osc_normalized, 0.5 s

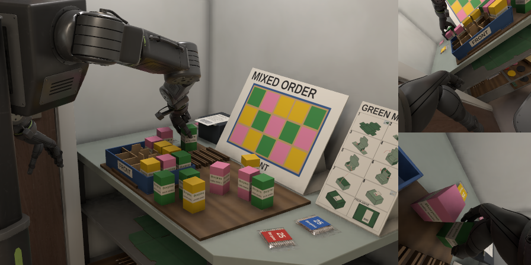R 670 -44 65, 30 -34 -89, 60 79 -9, 49, tips 10 6 104, 20 67 106, 5 67 105, -8 35 50, -18 34 46. L 240 156 53, -8 0 -100, -98 21 8, 81, tips 13 10 103, 18 -89 104, 3 -90 105, -11 -90 102, -24 -88 86. Base. Camera -823 -977 678, 81 48 -33, 51 -86 0

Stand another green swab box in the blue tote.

[0.036, -0.026, 0.186, 0.385, 0.354, -0.004, -0.48, 0.010, 0.011, 0.001, 0.000, 0.018, 0.000, 0.000, 0.018, 0.000, 0.000, -0.001, 0.012, -0.002, 0.000, 0.006, 0.000, 0.000, 0.000, 0.000, 0.000, 0.000, -1.00, 0.000, 0.000, 0.000, 0.000, 0.000, 0.000, 0.000, 0.000, 0.000, 0.000, 0.000, 0.000, 0.000, 0.000, 0.000, 0.000, 0.000, 0.000]
